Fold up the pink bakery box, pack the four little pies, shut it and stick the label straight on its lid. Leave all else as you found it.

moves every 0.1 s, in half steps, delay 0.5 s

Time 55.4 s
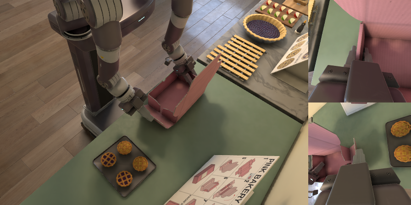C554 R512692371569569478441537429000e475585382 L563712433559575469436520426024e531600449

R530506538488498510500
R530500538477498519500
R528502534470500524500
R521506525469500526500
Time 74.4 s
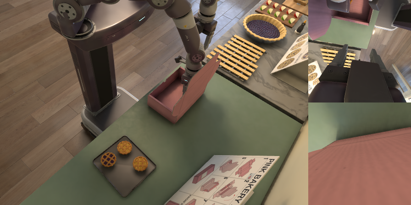C554 R555712417508599493437500423048e512599426 L560670456500600500423500564070e531554480

R497494500
R493472502
R486446501
R466420493500502500500
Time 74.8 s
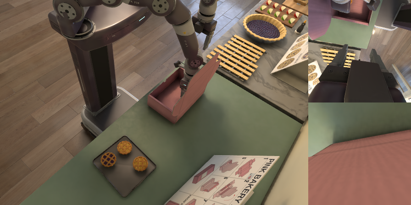C554 R555716416509599493436500423069e512601426 L560670457500600500423500564070e531554480

R441406482501506501500
R422422461501508501500
R412446439499508501500
R408472417499508501500
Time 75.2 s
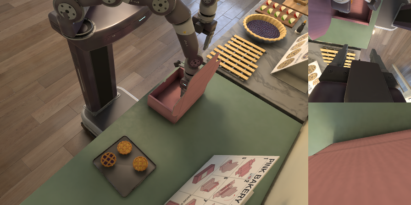C554 R555714417509599493436500423069e511599426 L560670456500600500423500564070e531554480

R409490404501508501500
R408496400501508501500
R406498398499508501500e461484421 Le499500501
R406498398499508501500e457492423
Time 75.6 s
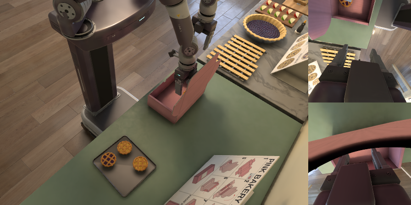C554 R542696411509599493433501425069e501578421 L560670457500600500423500564070e531554480

R410498399499508501500e450498424
R417500395499508501500
R430504390499508501500
R455514380499508501500
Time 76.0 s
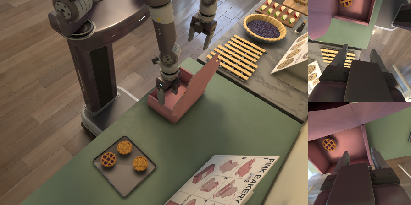C554 R523694391509599493430501429069e492573406 L560670456500600500423500564070e531554480

R480522374499508501500
R495530371499508501500
R500534375497508500500
R501530401497506500500
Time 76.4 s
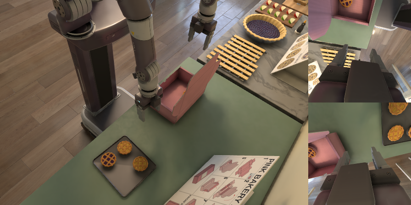C554 R505694369508599493426501433069e481573390 L560670456500600500423500564070e531554480

R500524429497504500500
R498512463
hold
hold
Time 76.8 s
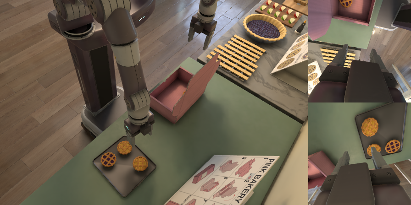C554 R501698346507600493422501437069e477581379 L560670456500600500423500564070e531554480

hold
hold
hold
R501498501
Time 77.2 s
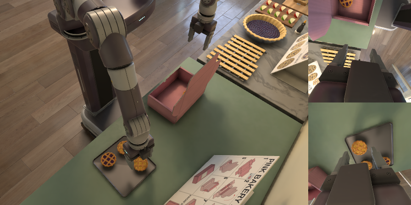C554 R501704330507599492421501439069e475592372 L560670456500600500423500564070e531554480

hold
hold
hold
R500516506
R500534508
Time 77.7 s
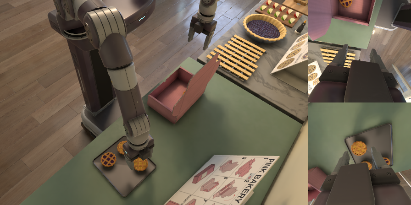C554 R501704330507599492421500439069e475592372 L560670456500600500423500564070e531554480

R499544507
R499540504
R499528501
R499514501499500499478
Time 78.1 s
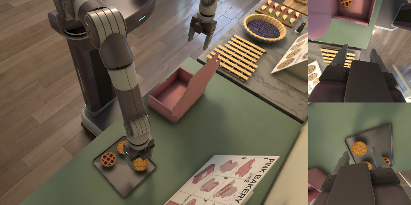C554 R501705330507599492421500439069e476593372 L560670456500600500423500564070e531554480

hold
R500500503500500500500
R500498503
R500494503
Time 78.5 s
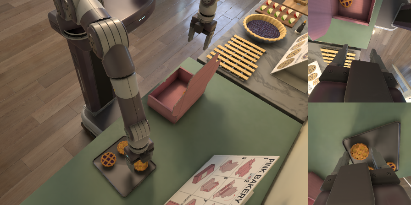C554 R501714331506599492421500439069e477600370 L560670456500600500423500564070e531554480

R497476506
R498454514
R496438545500496500500
R497432581500494500500
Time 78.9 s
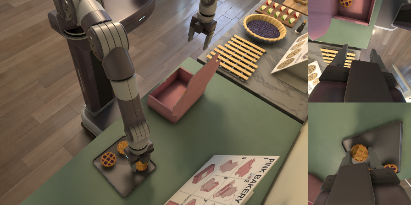C554 R501714331507599492421500439051e477600370 L560670456500600500423500564070e531554480

R495438609500492500500
R496450623501490501500
R504462623501490501500
R521470619501490501500
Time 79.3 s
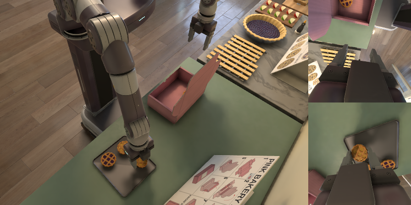C554 R501708333507599491421500439048e477596372 L560670456500600500423500564070e531554480

R548484611503490500500
R574494603503490500500
R590500598501490501500
R594502596500490500500
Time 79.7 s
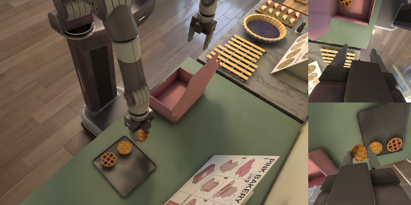C554 R501696359508599491425500433048e479575386 L560670456500600500423500564070e531554480

R594502596501490499500
R591502593501490499500
R574500576501490499500
R551500554
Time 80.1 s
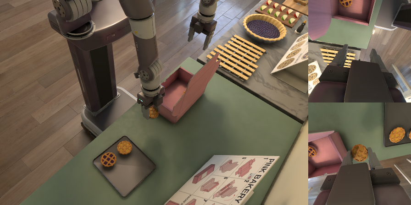C554 R515694381507599492430499428048e489573401 L560670456500600500423500564070e531555480

R527500530
R509500511501498499500
hold
hold
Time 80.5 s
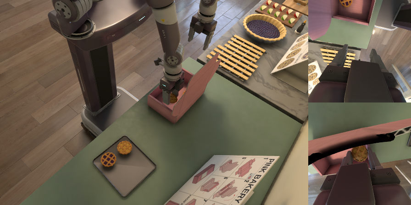C554 R534694399508599492435499424048e498576415 L560670456500600500423500564070e531554480

hold
hold
R503514494
R509536490
